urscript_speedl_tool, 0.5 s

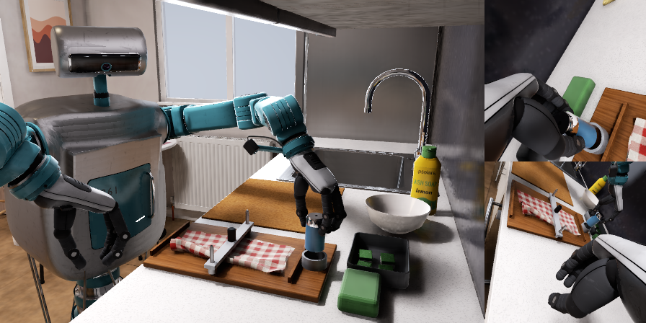R -223 286 535, 0 100 0, 85 0 52, 20, tips 15 29 124, 21 64 125, 4 64 125. L 136 312 702, 0 100 0, -64 0 77, 31, tips 15 -22 124, 21 -68 125, 3 -68 125. Base. Camera 1322, 0 26 97, 100 1 0

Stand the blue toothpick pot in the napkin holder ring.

speedl(in_tool([0.000, 0.000, 0.000, 0.00, 0.00, 0.00]), a=5) # right
rq_move(201) # right
set_thumb([0.000, 0.000, 0.000]) # right
set_index([0.000, 0.000, 0.000]) # right
set_middle([0.000, 0.000, 0.000]) # right
speedl(in_tool([0.001, 0.000, 0.021, 0.00, 0.00, 0.00]), a=5) # left
rq_move(213) # left
set_thumb([0.000, 0.000, 0.000]) # left
set_index([0.000, 0.000, 0.000]) # left
set_middle([0.000, 0.000, 0.000]) # left
set_base([0.000, 0.000, 0.000])
